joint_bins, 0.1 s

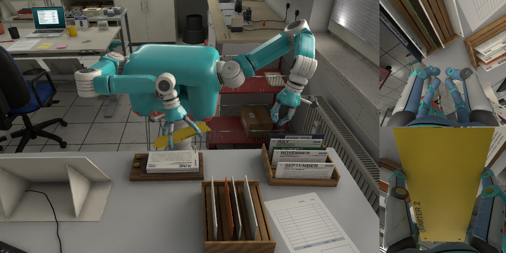R joints 106 19 -71 96 -92 76 115, 387 117 930, 17 28 -94, -96 28 -9, 126, tips 0 -81 118, 83 0 117, 0 82 117, -82 0 117. L joints 60 133 -56 120 -46 73 30, 293 474 980, 13 -24 -96, 90 43 2, 18, tips 0 16 123, 16 0 123, 0 -16 123, -15 0 123. Torso joints 323. Base. Camera 1230 325 1583, -80 -17 -57, -19 98 -2

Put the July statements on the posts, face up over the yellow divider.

126 125 122 124 135 136 140 255 128 128 128 128 128 128 128 128 128 128 128 128 118 133 117 131 117 114 139 35 128 128 128 128 128 128 128 128 128 128 128 128 128 128 128 128
